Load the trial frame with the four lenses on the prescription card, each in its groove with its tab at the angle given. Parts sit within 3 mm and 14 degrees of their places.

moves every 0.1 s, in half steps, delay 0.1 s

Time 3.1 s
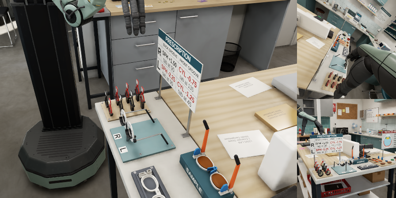C534 R490578475508600495519493402115t519487648i527625649m505626650r484626645e426589533

hold
B504500500
B515500500
B529500500
B540500500
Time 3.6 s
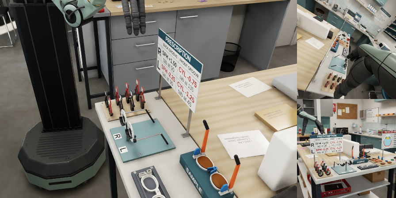C534 R491578470508599494519492402115t519487648i527625649m505626650r484626645e427589527

B547500500
B549500500
B546500501
B537500501
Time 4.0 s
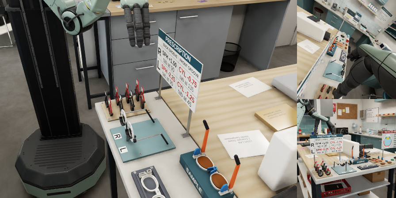C534 R495579448508600495519493402115t519487648i527625649m505626650r484626645e430589507

B525500500
B511500500
hold
hold
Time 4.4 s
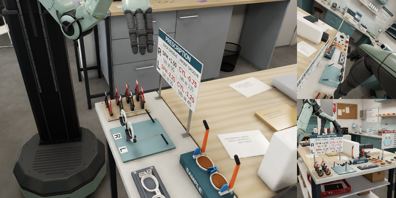C534 R496579441508600495519494402115t519487648i527625649m505626650r484626645e432589500

hold
hold
hold
Rm500499500
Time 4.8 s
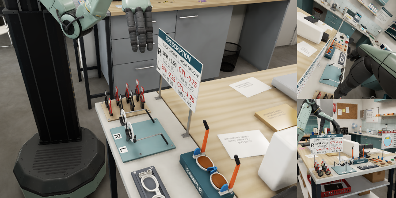C534 R496578442508600495519493402115t519487648i527625649m505626650r484626645e432589500

Ri498500500m500486501r500492501
Ri495500500m501449485r500462497
Ri493500499m502433456r502428468
Rm502448447r502437444
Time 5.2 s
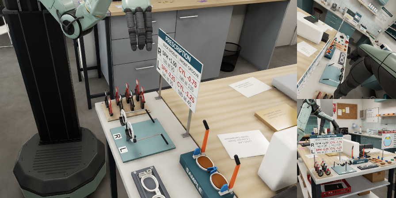C534 R496578442508600495519493402093t519487648i522625649m506574633r483582639e432589500

Rm502479461r504467442
Rm501495484r501493466
Rm500499493
Rm500500495r500500496
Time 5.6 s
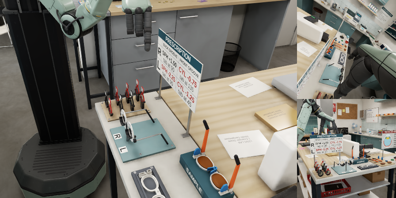C534 R496578442508600495519493402083t520487647i520625648m508552593r486548581e432589500

R500500500
Rt500502501i500492502
R497506500500494503500t500505501i500488502
R494514498501486506500t500508501i500487501
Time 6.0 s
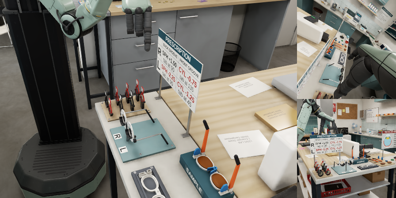C534 R496578442508600495520493402080t520488648i520620649m508553590r486549580e432589500

R488524496498476509500t500510501i500489500
R484532495498468513500t500510501i500490500
R479538495498462516500i500490500
R476542495495456516500t500504499i500489500
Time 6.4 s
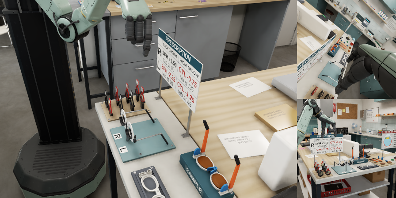C534 R493584441500600495539495408059t520500651i520605650m508553590r486549580e428592500

R475544497495452516500t500503498i500489500
R475542497494452515500t500506499i500489500
R472540497493454512500t500509499i500489500
R472538497493454512500t500510500i500489500
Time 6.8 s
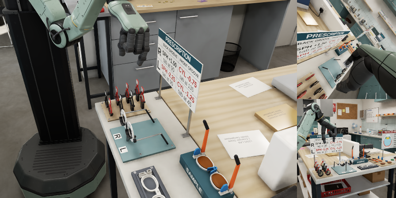C534 R486595440490599487573498431044t520508649i520589650m508553590r486549580e417599499

R474538498492452511500t499511500i500489500
R474536501490452510500t500511500i501489500
R473534500487452508500t500511500
R473532503486452505500t500511500i500495500
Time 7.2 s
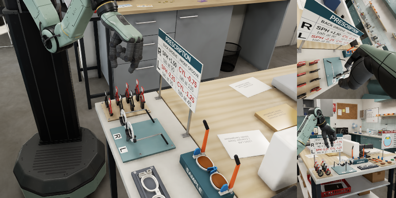C534 R481602440489597477591501458026t519520649i521578650m508553590r486549580e411604499

R473528503486454505500t500511500i500496500
R473526503485454504500t500511500
R475524504482454501500t500511500
R476524505481454499500t500503499i501495499
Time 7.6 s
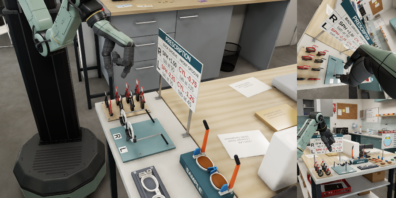C534 R476608440497593463600501493011t519533649i521573650m508553590r486549580e402609502

R477518508481456499500t501512496i502485495m500500497r500500497
R480514507481460499500t500502500i500501500m500500499r500499500
R482510507482468497500m500500501
R488508506486474495500t499498502
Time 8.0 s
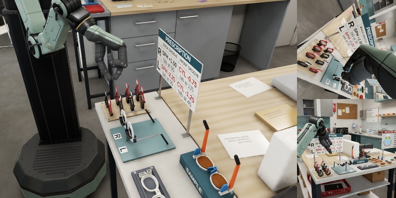C534 R472611441512586451597500525000t520541647i522567649m508553588r487548579e393613505

R492506504491482496500t501505499i501494499m500500499r500501499
R496502502492488497500t500501500i500501500m500499500r500501500
Rm500499500
Ri499505501m500500501r500500501
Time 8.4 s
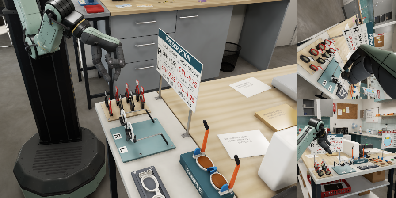C534 R471612441521582446593500537001t520541648i522571650m508552589r486549579e388615508

R500500500
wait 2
R505504506
R515508513502500497500
R529516524503502492500
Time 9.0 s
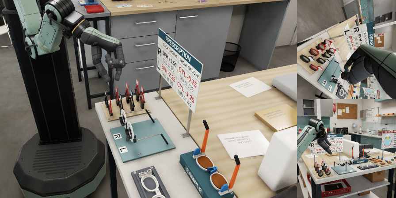C534 R471612442521582447593500537003t519540648i521573650m508552590r487549580e388616508

R541524532504502488500
R546534539506504485500
R546540539507504483500
R537544530506504485500
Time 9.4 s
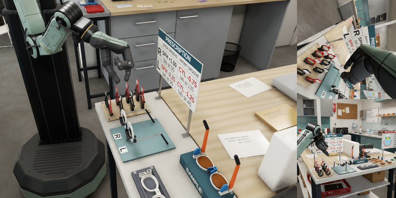C534 R481618450527582450593490534003t519540648i521573650m508552590r487549580e385618516

R525540521504502488500
R513530512502500491500
R504520505501500496500
R500510500
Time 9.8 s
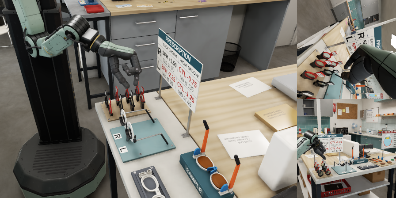C534 R486626454533581451593482532003t519540648i521573650m508552590r487549580e382619520

hold
R500500500
hold
R500500500
R500506500
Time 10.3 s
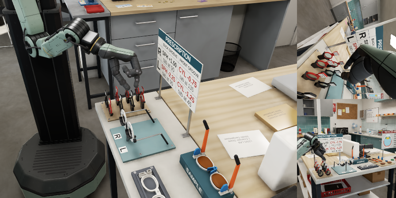C534 R486627454533581451593482532003t519540648i521573650m508552590r487549580e382619520

R500512500501500498500
R500518500
R501522498
R500522500
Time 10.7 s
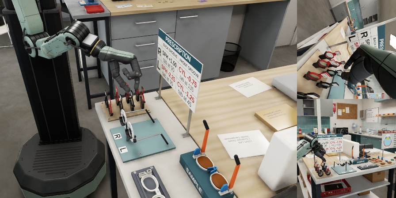C534 R486630454533581452593481532003t519540648i521573650m508552590r487549580e381620520

R500516500
R500512500
R500508500
hold
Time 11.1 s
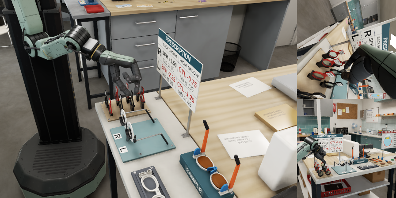C534 R486634453533581452593481532003t519540648i521573650m508552590r487549580e380620521

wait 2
Rt500503500i500497500
Rt500505500i500495500
hold
Rt500504500i501495500
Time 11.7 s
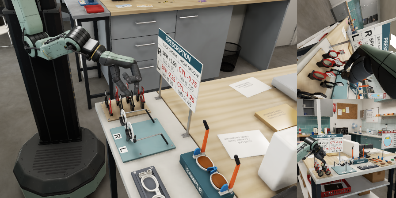C534 R486634453533581452593481532000t520543649i521570650m508552590r487549580e380620521

Rt500504500i501495500
Rt500504500i501495500
Rt500500499i500498500
Rt500503498i500495498m500500498r500500499
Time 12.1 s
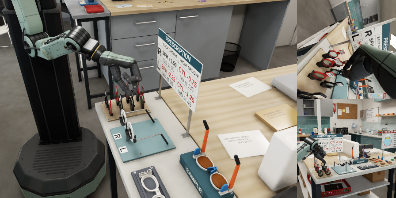C534 R486633453533581452593481532000t520546649i522566651m508552590r487549580e380620521

Rt501506498i501493497m500499496r500500496
Ri501495498
Rm500500496r500500496
R500496500i501495498m500500496r500500497
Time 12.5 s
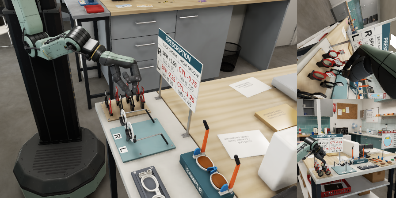C534 R486634453533581452593481532000t520546648i522564650m508552586r487549577e380620521

R500488500m500500496r500500497
R500476500i501494498m500500496r500501497
R500464500
R500450497m500501497r500501497
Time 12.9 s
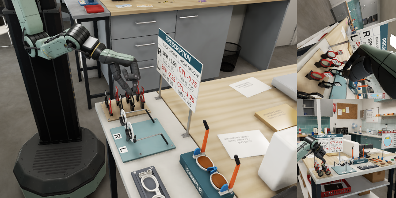C534 R486631453534581452593481532000t520547648i522565650m508552582r487549573e381620521

R499436494
R499422487
R498414476
R498418456
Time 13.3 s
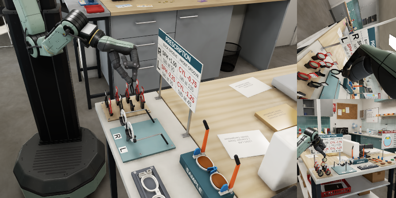C534 R486617452534581452593481532000t520547648i522565650m508553579r486550570e386618516

R494432434
R493456418500500500500
R492480407
R492502410
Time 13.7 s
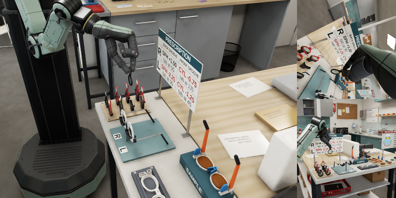C534 R485603439534581452593481532000t520547648i522565650m508553579r486550570e394612503

R493518422
R494530441498502499500
R496536462
R499532482
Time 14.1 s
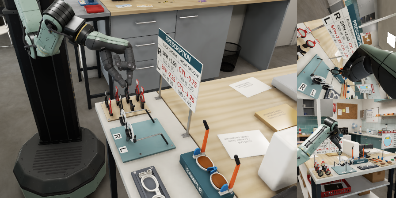C534 R484607421534581452593480532000t520547648i522565650m508553579r486550570e394608494

R499526492
R500516497
R500506500
hold
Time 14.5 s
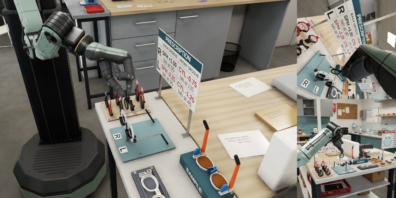C534 R483611419534581451593480532000t520547648i522565650m508553579r486550570e393609495

hold
hold
R499508502
R499518502
R500528500499502502500
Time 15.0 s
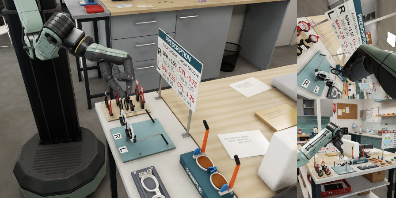C534 R483613419534581451593481532000t520547648i522565650m508553579r486550570e393609495

R500534500498504503500
R499534502
R499530502
R498526499
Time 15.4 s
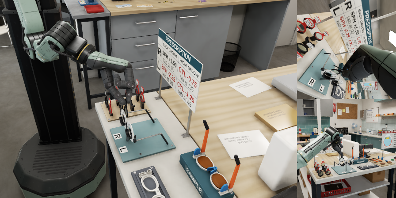C534 R483620419531581450594482530000t520547648i522565650m508553579r486550570e391611498

R498524499
R500518500
R500514500
R500508500
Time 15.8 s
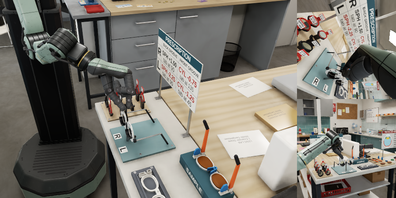C534 R483624419531581450594482530000t520547648i522565650m508553579r486550570e391612499

R500506500
hold
hold
Rt501504499i500496499r500501499
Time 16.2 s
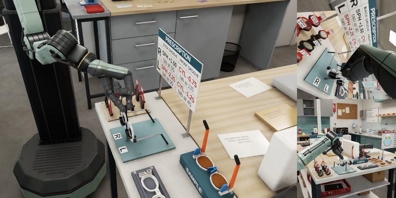C534 R483625419532581450594482530000t519547648i522565650m508553579r486550570e390612500

Rt500501500i500499500r500501500
Rt500499500i500500499r500499500
Ri500500499r500499501
Rt500499500i500501500
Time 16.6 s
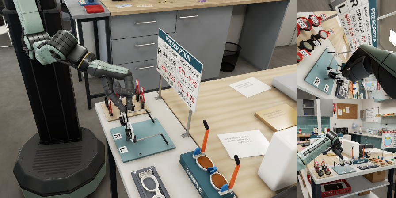C534 R483625419531581450594482530000t519546648i522566650m508553579r487550570e390612500

Rt500498500i500501500
Rt501496500i500503500
Rt501493500i500506500m500500502r500499503
Rt501492500i499505500r500499506
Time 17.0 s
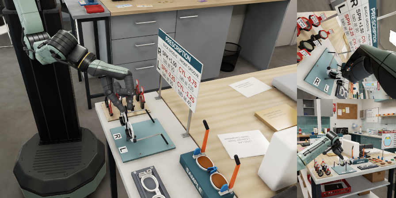C534 R483626419531581450594482530000t519543648i522569650m508553579r487549571e390612500

Rt500493500m500497505r500499507
Rt500499500m500497505r500500506
Rm500498505
Rt500503500m500500503r500500502
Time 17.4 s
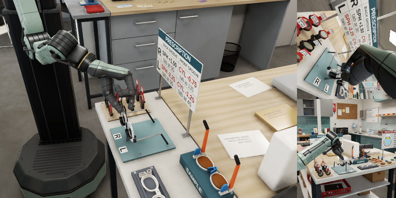C534 R483626419531581450594482530004t519538648i521572650m508550584r487549578e390612500

Rm500501502
Rm500501502
R500498500m500501502
R500490500m500501502
R500478503
R506468519m500501501
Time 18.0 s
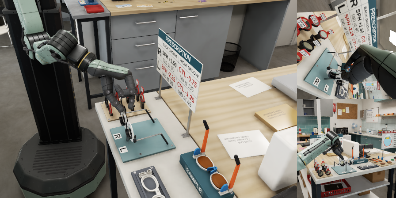C534 R483625419531581450594482530002t519540648i521572650m508551588r487548579e391612499

R515466541m500501501
R523474567
R529486586
R532496598
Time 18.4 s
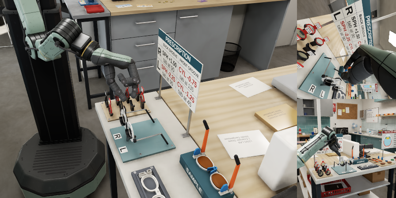C534 R486618427532581450594482530003t519540648i521572650m508552589r487548579e392613502

R533500597501498498500
R530506587
R524514575
R518522556
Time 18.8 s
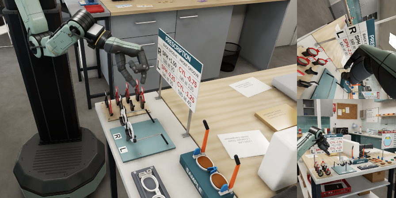C534 R493618448532581450593482531003t519540648i521572650m508552590r487548579e390616513

R513528539
R507526520
R502520507
R499510502
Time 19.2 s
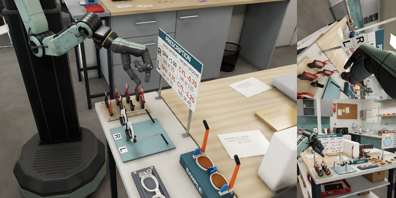C534 R496624457532581450593482531003t519540648i521572650m508552590r487548579e388618518

R499504502
R500500500
hold
hold
R500506500
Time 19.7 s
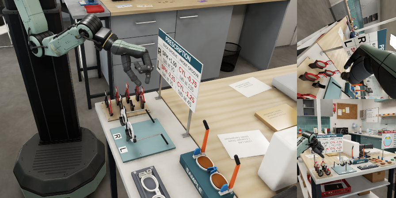C534 R496625457532581450593481531003t519540648i521572650m508552590r487548579e388618519

R500512500
R500520500
R500522500
R500520500
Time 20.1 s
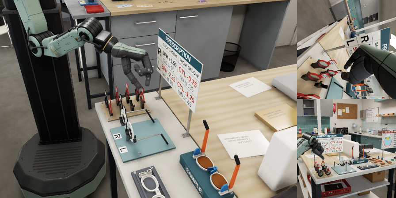C534 R496629458532581451593482531003t519540648i521572650m508552590r487548579e386618519

R500514500
R500510500
R500506500
R500504500
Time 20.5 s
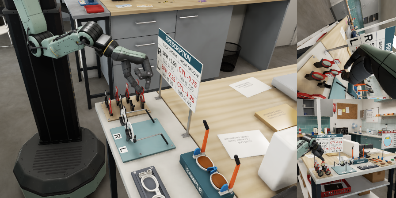C534 R496631457532581450593481531003t519540648i521572650m508552590r487548579e386619520

hold
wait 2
Rt500502500i500497500
Rt500503500i501496500
Ri501496500
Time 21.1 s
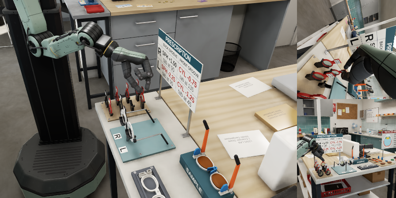C534 R496632457532581450593481531002t520541648i521572650m508552590r487548579e386619520

Rt500503500i501496500
Rt500503500i500496500
Ri500496500
Rt500503500i500496500
